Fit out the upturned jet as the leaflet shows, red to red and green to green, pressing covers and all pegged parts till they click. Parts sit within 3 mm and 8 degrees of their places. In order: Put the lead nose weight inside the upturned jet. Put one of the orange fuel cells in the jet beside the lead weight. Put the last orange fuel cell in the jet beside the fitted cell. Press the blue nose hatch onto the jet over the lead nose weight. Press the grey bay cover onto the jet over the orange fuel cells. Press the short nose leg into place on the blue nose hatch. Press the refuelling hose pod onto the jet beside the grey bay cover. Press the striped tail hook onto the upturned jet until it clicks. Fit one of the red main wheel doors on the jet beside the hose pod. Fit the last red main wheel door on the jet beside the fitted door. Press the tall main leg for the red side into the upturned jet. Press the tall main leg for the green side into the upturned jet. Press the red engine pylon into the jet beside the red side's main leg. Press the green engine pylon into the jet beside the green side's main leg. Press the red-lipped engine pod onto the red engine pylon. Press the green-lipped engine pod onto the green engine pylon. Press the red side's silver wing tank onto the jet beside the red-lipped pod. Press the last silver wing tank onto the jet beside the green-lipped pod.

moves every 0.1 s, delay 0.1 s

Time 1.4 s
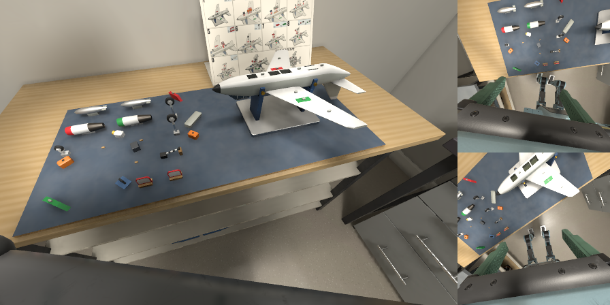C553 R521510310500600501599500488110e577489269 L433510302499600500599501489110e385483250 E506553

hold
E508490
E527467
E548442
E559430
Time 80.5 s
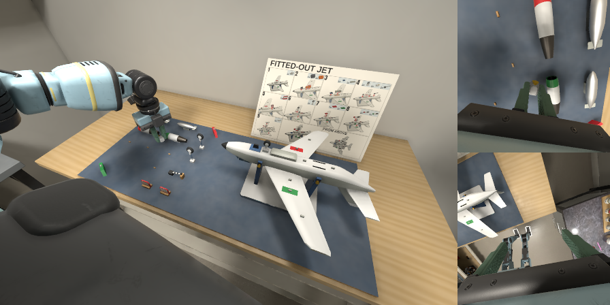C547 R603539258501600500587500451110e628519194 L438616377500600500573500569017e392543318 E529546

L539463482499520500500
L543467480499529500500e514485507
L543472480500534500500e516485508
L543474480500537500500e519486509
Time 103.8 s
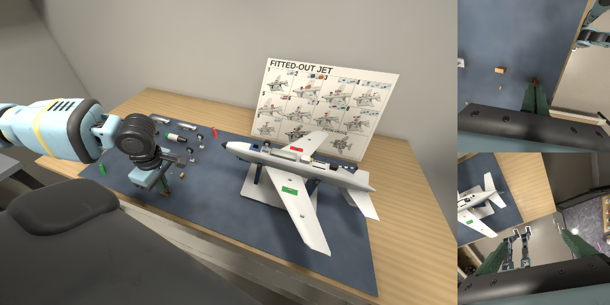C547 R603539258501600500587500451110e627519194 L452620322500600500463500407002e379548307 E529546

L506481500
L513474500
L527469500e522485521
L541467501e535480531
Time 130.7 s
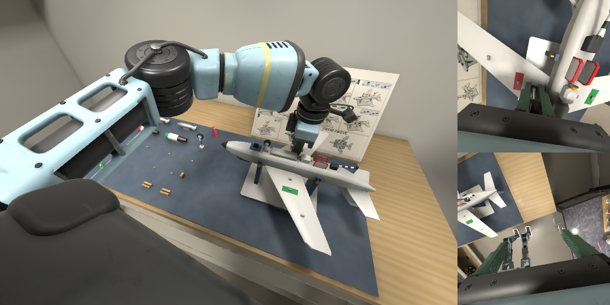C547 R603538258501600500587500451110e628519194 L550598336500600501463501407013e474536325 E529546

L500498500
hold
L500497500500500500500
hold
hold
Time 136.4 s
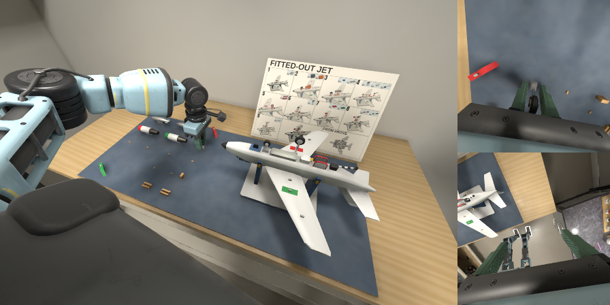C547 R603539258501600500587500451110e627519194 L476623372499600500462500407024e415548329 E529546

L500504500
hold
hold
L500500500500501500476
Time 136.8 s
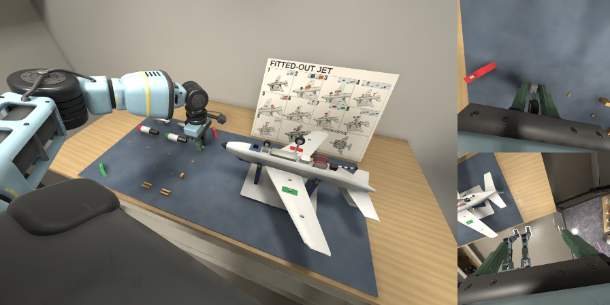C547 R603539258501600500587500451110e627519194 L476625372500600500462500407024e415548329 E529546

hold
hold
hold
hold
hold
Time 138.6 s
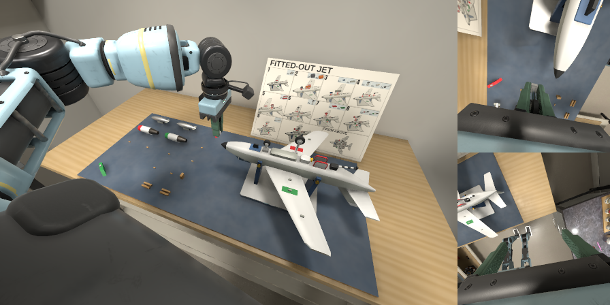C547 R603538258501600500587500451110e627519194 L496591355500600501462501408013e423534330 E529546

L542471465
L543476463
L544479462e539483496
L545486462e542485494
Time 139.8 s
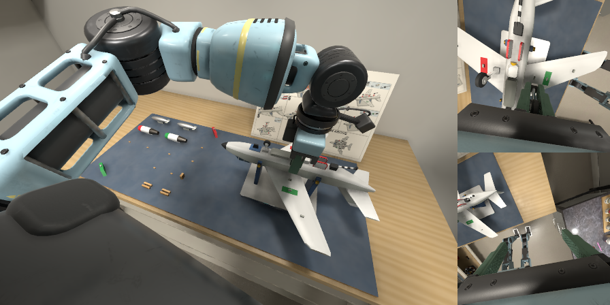C547 R603539258501600500587500451110e627519194 L541589315500600501462500408013e465528326 E529546

L500513500
L500506500
hold
hold
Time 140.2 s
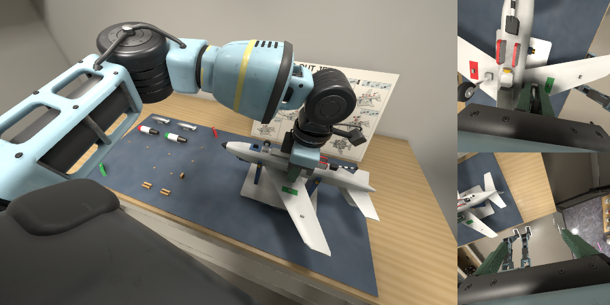C547 R603539258501600500587500451110e627519194 L541595315500600500462500408013e465531327 E529546

hold
hold
L500500500
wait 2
L500502500
L500503500
L500504500
L500504500
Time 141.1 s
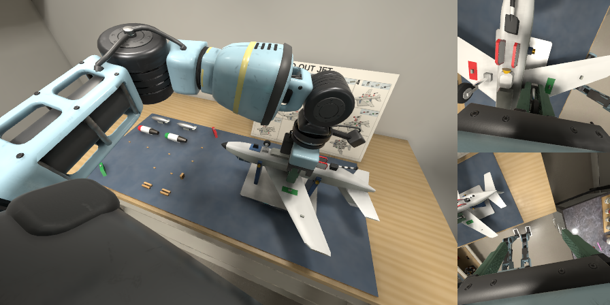C547 R603539258501600500587500451110e627519194 L541596315500600501462501408013e465532327 E529546

L500504500
L500504500
L500504500
L500505500
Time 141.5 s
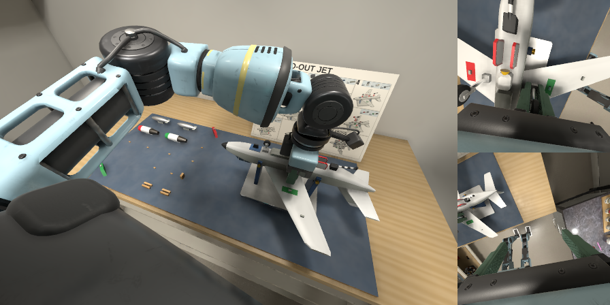C547 R603539258501600500587500451110e628519194 L541597315500600501462500408013e466532327 E529546

hold
L500503500
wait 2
L500505500
L500508500
L500510500
L500512500
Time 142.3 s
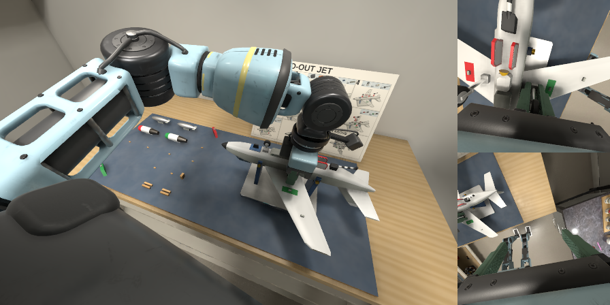C547 R603539258501600500587500451110e628519194 L542598315500600501462501408013e466533328 E529546

L500511500500500501500
hold
L500507500
L500503500
L500500500
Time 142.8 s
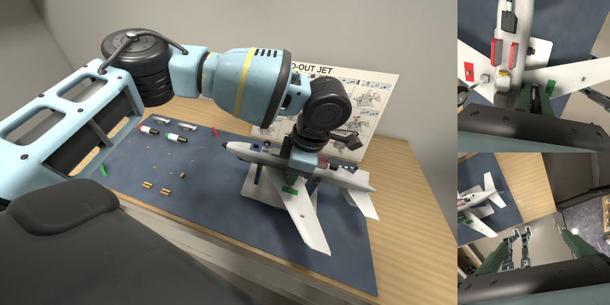C547 R603539258501600500587500451110e628519194 L542598315500600501462501408013e466533328 E529546

L500498500
hold
hold
L500498500500500500511
hold
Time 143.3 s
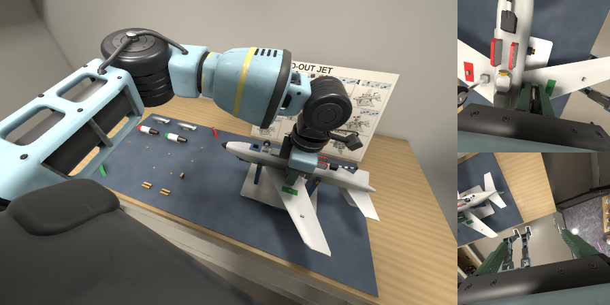C547 R603538258501600500587500451110e627519194 L541598315500600501462501408013e466533327 E529546

L500498500
hold
hold
hold
L500494500e501494499
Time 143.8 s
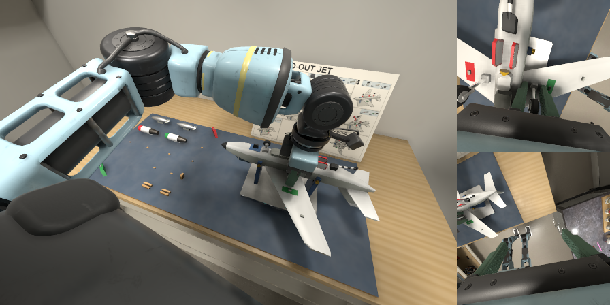C547 R603539258501600500587500451110e627519194 L541597315500600501462501408024e466533327 E529546

L500487500e499490498
L500478500e498488498
L500470500e499486497
L500465500e499483496
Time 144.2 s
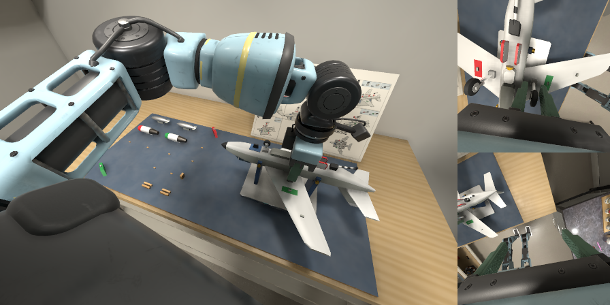C547 R603539258501600500587500451110e627519194 L541590315500600501462501408024e465530327 E529546

L500467499e499485496
L500470500e499486496
L500478500e500488496
L500484500
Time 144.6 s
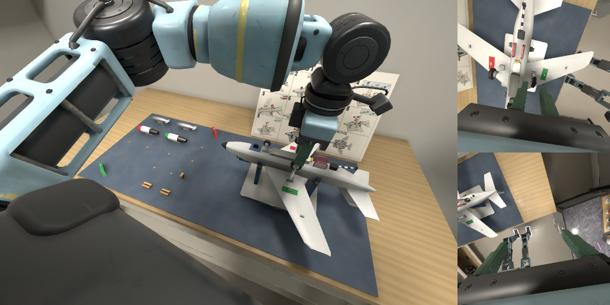C547 R603539258501600500587500451110e627519194 L541576315500600501462501408024e465522325 E529546

L500490500
L500496500
L500499500
hold
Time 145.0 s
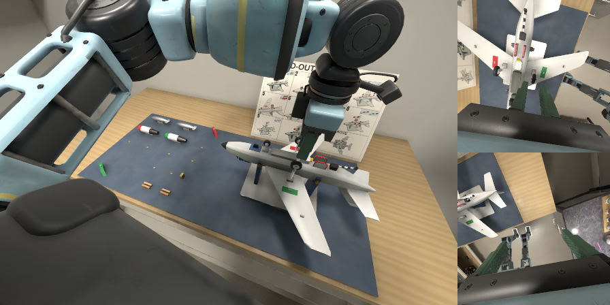C547 R603539258501600500587500451110e627519194 L541572315500600501462501408024e465520324 E529546

hold
B505500500
B517502500
B532505500
B542506500
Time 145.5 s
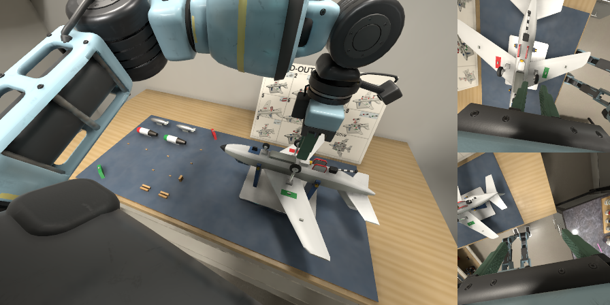C546 R603538258501600501587500451110e627519194 L541572315500600501462501408024e465520324 E529546

B543506500
B534505499
B517502499
hold
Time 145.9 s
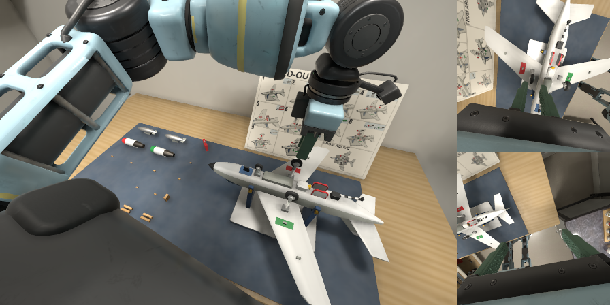C547 R603539258500600500587500451110e626519192 L541573315499600500462500407024e464520322 E529546

hold
hold
hold
hold
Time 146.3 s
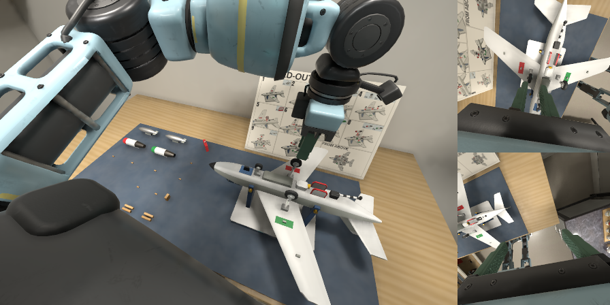C547 R603539258501600501587500451110e628519194 L541572315500600501462501408024e465520325 E529546

hold
hold
L495500504
L488501512
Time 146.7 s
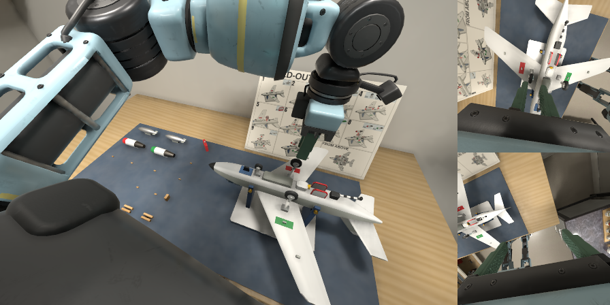C547 R603539258501600500587500451110e627519194 L541572315500600501462501408024e465520324 E529546

L478503521500502500500
L470504528500505500500
L462507534500511500500e462509510
L457510539500516500500e456509508
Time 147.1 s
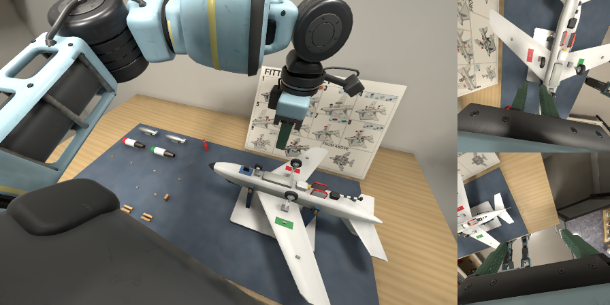C547 R603539258501600500587500451110e627519194 L530574325500600501456501410024e455522328 E529546

L455514541500519500500e458511506
L456516541500520500500
L456518540500520500500
L457521539500520500500
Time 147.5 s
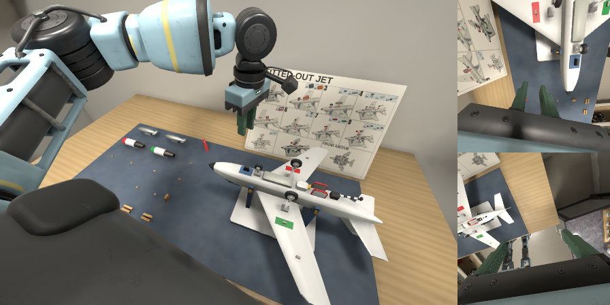C547 R603538258501600501587500451110e627519194 L511580344500600501432501426024e436527331 E529546

L459524539500520500500e471515499
L460528538500520501500e475513498
L462532535500519501500e478515497
L465535531500518500500
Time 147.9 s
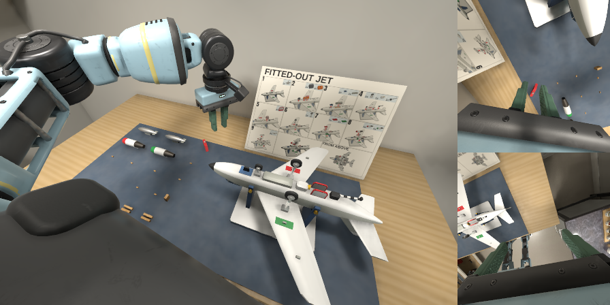C547 R603539258501600500587500451110e627519194 L493592361500600500413499450024e423535330 E529546

L472536526501514500500
L479536519501510500500
L487532512
L493527507
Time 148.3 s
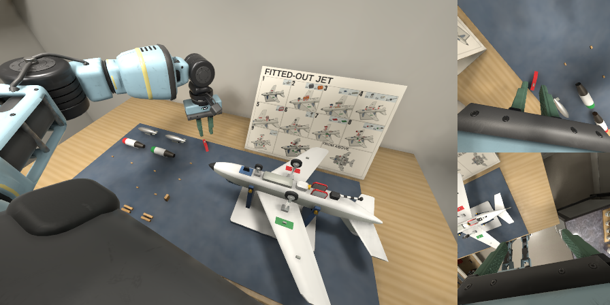C547 R603539258501600500587500451110e627519194 L481608371500600500405499468024e417543330 E529546

L497520503
L499513501
L500506501
L500502500
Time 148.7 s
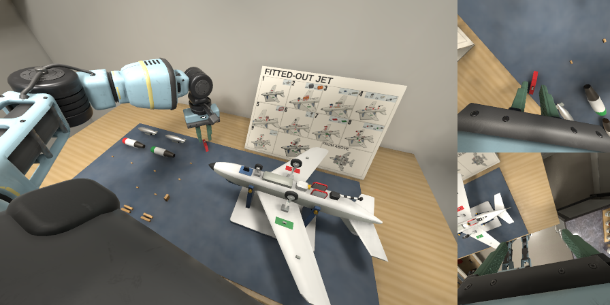C547 R603539258501600500587500451110e627519194 L480615373500600500405500468024e417547330 E529546

L500500500500501500500
hold
L500500500500500500500
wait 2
L500504500e501497500
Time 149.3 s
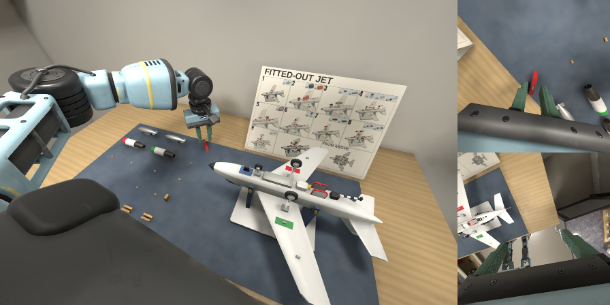C547 R603539258501600500587500451110e627519194 L480616373500600500405500468024e417548330 E529546

L499508500
L500511500
L499514500
L500513500
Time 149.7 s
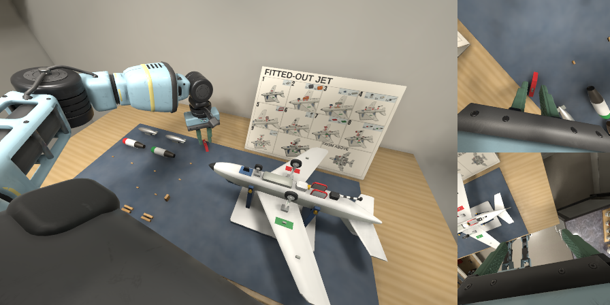C547 R603539258501600500587500451110e627519194 L480619373500600500405500468024e417548330 E529546

L500510500
L500507500
L500505500
L500503500
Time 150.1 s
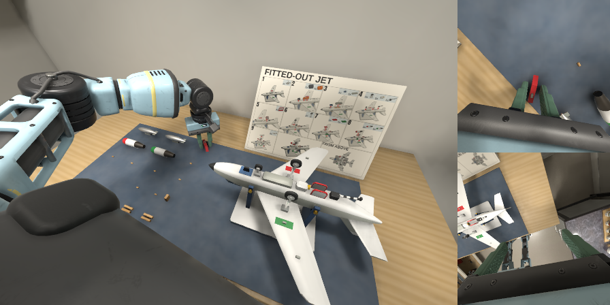C547 R603539258501600500587500451110e627519194 L480624373500600500405500468024e418550330 E529546

hold
hold
hold
L500500500500500500476
hold
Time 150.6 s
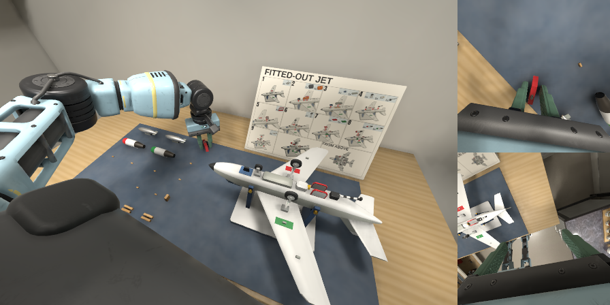C547 R603539258501600500587500451110e627519194 L480624373500600500405500468024e418551330 E529546

hold
hold
hold
hold
L500493500
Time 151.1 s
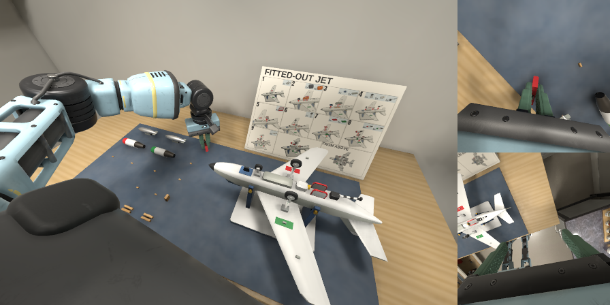C547 R603539258501600500587500451110e627519194 L480624373500600500405500468010e418551330 E529546

L502484499
L507475495500499500500
L514468490500497500500
L525464482500491500500e509481502
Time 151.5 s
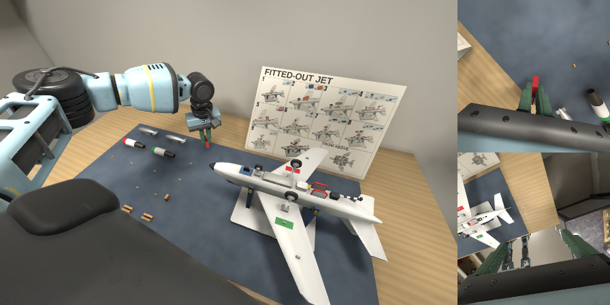C547 R603539258501600500587500451110e628519194 L482616371500600500406500467010e418548330 E529546

L535465474499485500500
L540468470499481501500
L543471469500479501500
L545475468500479500500e530486503
